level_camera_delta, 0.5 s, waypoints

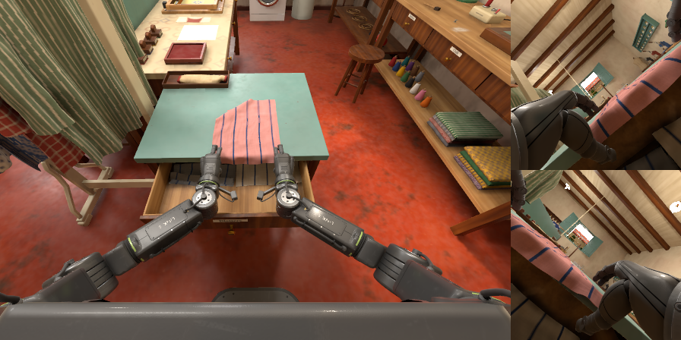R 78 562 446, 0 67 74, -1 -74 67, 64, tips 12 1 104, 20 77 106, 6 78 106, -9 34 55, -18 33 50. L -130 561 444, -1 67 75, 1 75 -67, 64, tips 13 -1 105, 20 -77 106, 5 -77 105, -8 -34 55, -18 -33 50. Base. Head 0 54. Camera 1355, 0 81 58, 100 0 0

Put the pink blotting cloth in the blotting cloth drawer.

R500500519500500500501t500501500i500499500m500500500r500500500l500500500 L500500519500500500501t500500500i500500500m500501500l500500500 B500500500 E501500
